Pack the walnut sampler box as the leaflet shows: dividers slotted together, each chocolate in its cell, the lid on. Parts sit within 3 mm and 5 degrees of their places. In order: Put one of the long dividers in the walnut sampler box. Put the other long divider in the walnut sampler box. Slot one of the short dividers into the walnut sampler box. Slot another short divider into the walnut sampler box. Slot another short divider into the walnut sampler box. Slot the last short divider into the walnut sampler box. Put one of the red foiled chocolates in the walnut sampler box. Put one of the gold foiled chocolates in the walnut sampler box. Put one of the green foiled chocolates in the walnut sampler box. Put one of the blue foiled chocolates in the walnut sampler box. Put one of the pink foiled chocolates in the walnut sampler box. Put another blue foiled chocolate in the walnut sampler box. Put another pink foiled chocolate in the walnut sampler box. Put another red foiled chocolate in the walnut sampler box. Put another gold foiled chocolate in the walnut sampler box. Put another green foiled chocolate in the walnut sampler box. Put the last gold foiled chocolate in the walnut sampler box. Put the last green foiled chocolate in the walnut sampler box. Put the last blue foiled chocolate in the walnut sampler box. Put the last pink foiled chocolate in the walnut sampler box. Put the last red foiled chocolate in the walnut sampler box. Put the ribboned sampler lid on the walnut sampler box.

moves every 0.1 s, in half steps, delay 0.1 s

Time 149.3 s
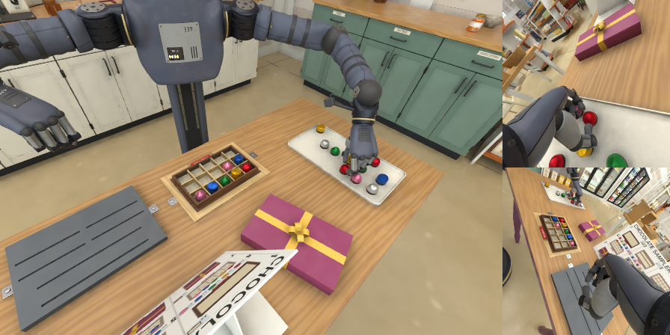C546 R408581344500600500598500481000t517535607i518558608m507543574r490540566l479539560e330559396 L580624378500600500507500600016t517475606i517431608m507456574r490460566l479461560e578566480

L498506500t500499500i500505500
Lt501499500i501505500e502490498
Lt500501500i500501499
Lt500498499i500502499m500500498r500499498l500500498
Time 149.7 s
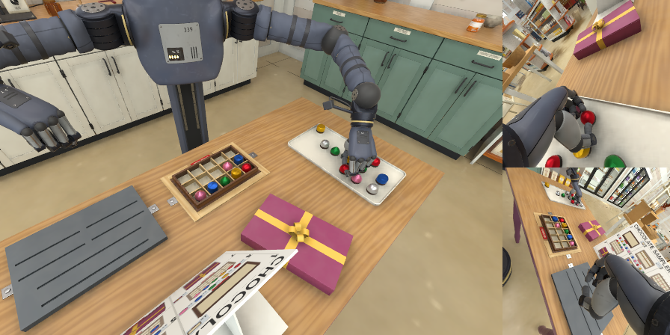C546 R408581344500600500598500481000t517535607i518558608m507543574r490540566l479539560e330559396 L580626378500600500507500600013t517474607i518436608m507456574r490460566l479461560e578566480

Lm500500497r500500497
Lt500496499i500503499m500500497r500500497l501500497
Lm500500497r500500497
L500496500m500500497r500500497l501499498
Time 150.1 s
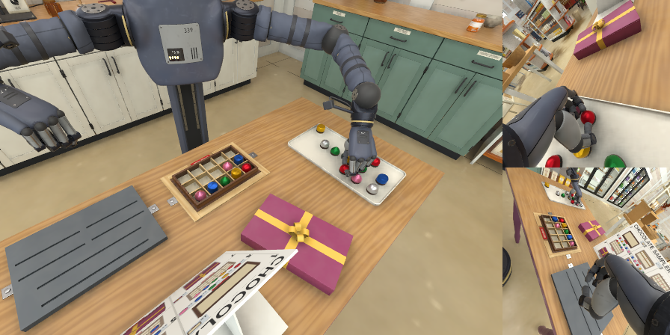C546 R408581344500600500598500481000t517535607i518558608m507543574r490540566l479539560e330559396 L580626378500600500507500600013t517473607i517435608m507456571r490460563l479461557e578566480

L500482500m500500497l500499498
L500466500
L492450500i501504499m500500498r500499498l500499498
L476442498
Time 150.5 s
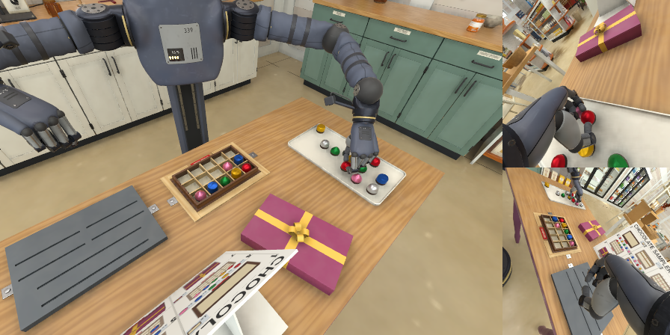C546 R408581344500600500598500481000t517535607i518558608m507543574r490540566l479539560e330559396 L579621378500600500506500600012t517473607i517435608m507456568r490460561l479460555e579565480

L448444496
L420452493
L400470491500500500500
L390490489
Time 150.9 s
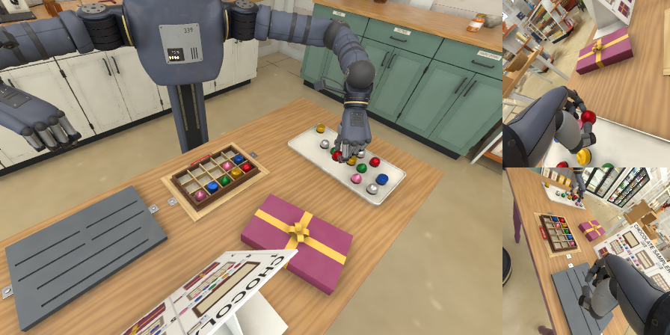C546 R408581344500600500598500481000t517535607i518558608m507543574r490540566l479539560e330559396 L567610377500600500506500600012t517473607i518435608m507456566r490459559l479459553e579562480

L386500491
L386502491
L388500491e490500450
L388500491
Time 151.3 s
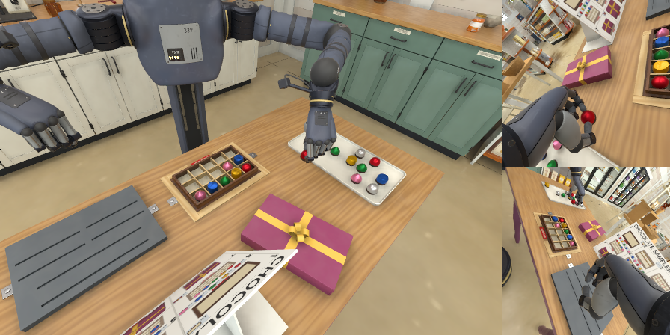C546 R408581344500600500598500481000t517535607i518558608m507543574r490540566l479539560e330559396 L543610375500600500506500600012t517473607i518435608m507456566r490459559l479459553e578563474

L386498491
L386500489
L386500489
L386500491e463508420
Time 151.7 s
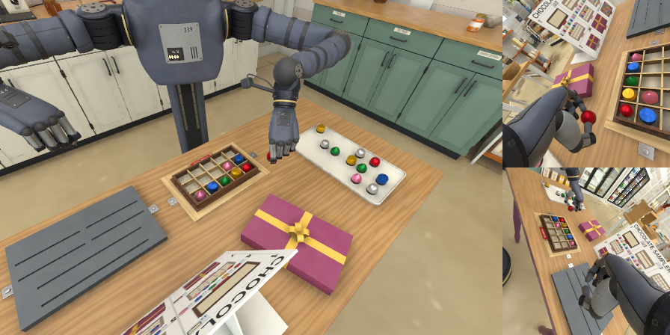C546 R408581344500600500598500481000t517535607i518558608m507543574r490540566l479539560e330559396 L518610372500600500506500600012t517473607i518435608m507456566r490459559l479459553e574564460

L388500491e457502418
L388500491
L394512491
L404526493
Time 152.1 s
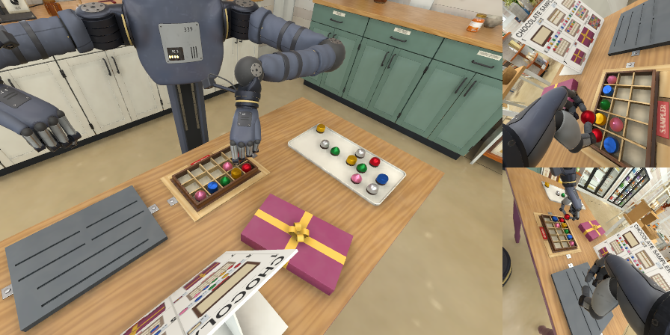C546 R408581344500600500598500481000t517535607i518558608m507543574r490540566l479539560e330559396 L494610370500600500506500600012t517473607i518435608m507456566r490459559l479459553e565566443

L432534495
L460532496
L484520500
hold
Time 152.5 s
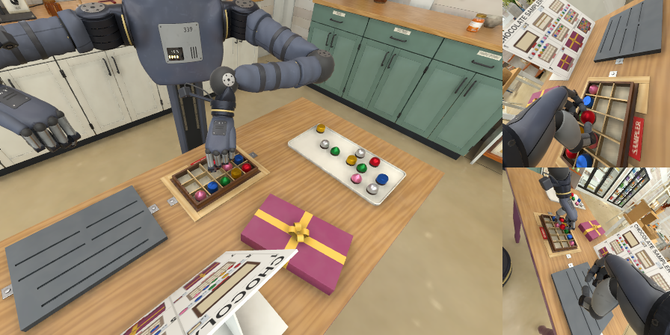C546 R408581344500600500598500481000t517535607i518558608m507543574r490540566l479539560e330559396 L482616369500600500506500600012t517473607i518435608m507456566r490459559l479459553e555570432

hold
L500500500
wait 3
L502510500
L502520502
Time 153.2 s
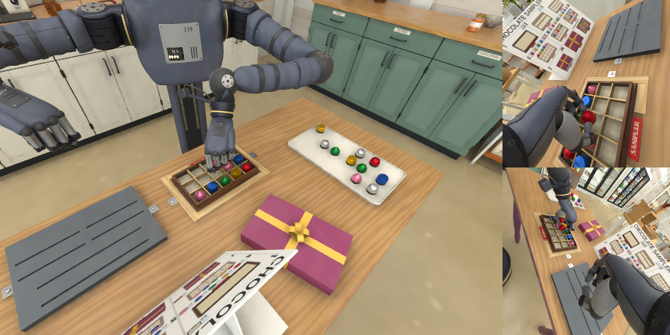C546 R408581344500600500598500481000t517535607i518558608m507543574r490540566l479539560e330559396 L481617369500600500506500600012t517473607i518435608m507456566r490459559l479459553e555571432

L502526502e502508504
L502524500e500506502
L502522500e502508504
L500520500t501498499i500503499
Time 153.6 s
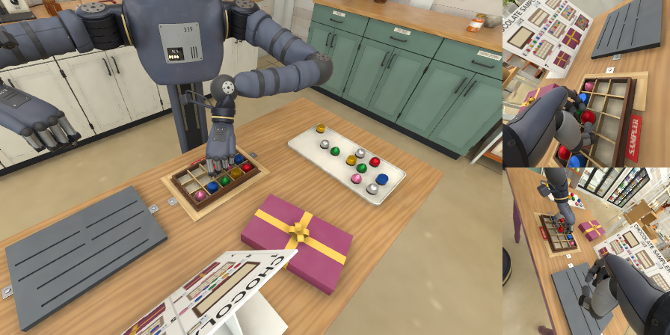C546 R408581344500600500598500481000t517535607i518558608m507543574r490540566l479539560e330559396 L482622369500600500506500600012t517473607i518435608m507456566r490459559l479459553e555573433

Lt500499500i500501500
L500504500t500501500i500499500
L500500500t499502500i500498500
Lt499504500i500496500
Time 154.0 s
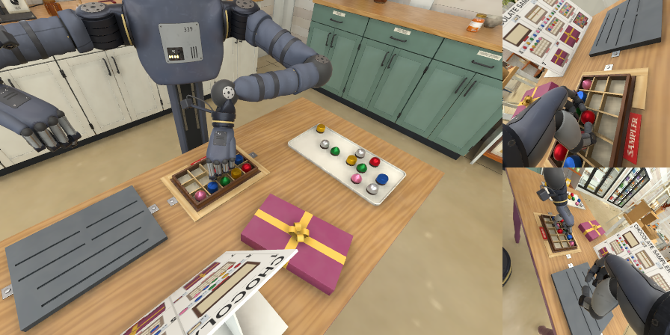C546 R408581344500600500598500481000t517535607i518558608m507543574r490540566l479539560e330559396 L482624369500600500506500600013t517473607i518435609m507456566r490459559l479459553e555574433

Lt499505500i499494500m500500501r500500501l500500501
Lt500503499i499496499m500500504r500501503
Lm500500506r500502503l500500503
Lm500500505r500502503
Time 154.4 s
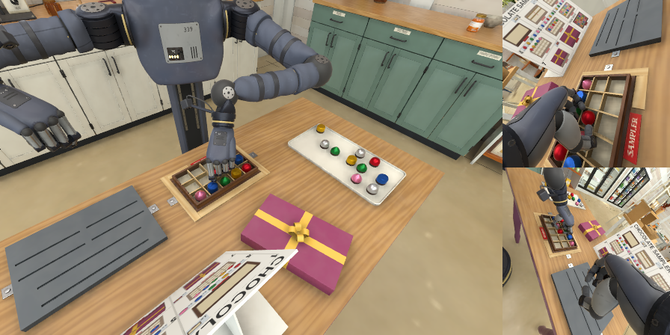C546 R408581344500600500598500481000t517535607i518558608m507543574r490540566l479539560e330559396 L482624369500600500506500600020t516478607i517429608m507456568r491459560l479459554e555574433

Lm499500504r500500502
Lr500500502l500500502
hold
Lr500500502
L500498500r499499502l500502502
